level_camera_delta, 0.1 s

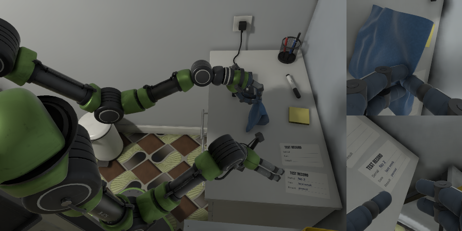R 233 792 340, 80 58 -16, 27 -58 -77, 27, tips 0 -23 145, 12 21 146, -12 21 147. L 222 760 609, 62 78 -5, 78 -62 -6, 0, tips 0 8 145, 12 -5 147, -12 -5 147. Camera 1480, -9 81 59, 99 11 0

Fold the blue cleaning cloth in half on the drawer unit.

R500500500500500500499t500500500i500500500m500500500 L521500499t500489495i500508496m500508497
